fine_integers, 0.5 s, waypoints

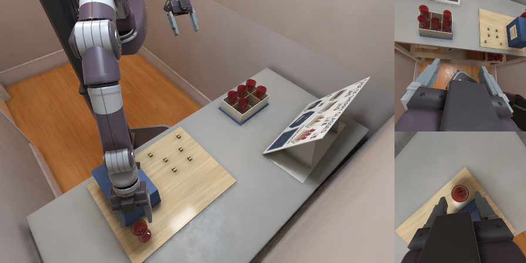R 84 -748 141, 1 -37 -93, -100 -5 1, 68. L 317 8 301, 22 -65 -73, -90 -43 11, 94. Base. Camera 226 -984 845, 9 61 -79, 99 -13 1
8360,-74766,14126,20607,-19649,3914,6768,31664,797,30079,21859,-13152,7692,9400,0,0,0

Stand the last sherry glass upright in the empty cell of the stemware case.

8508,-76379,9948,20516,-19763,4002,6768,31669,786,30077,21850,-13146,7701,9400,1,-8,5
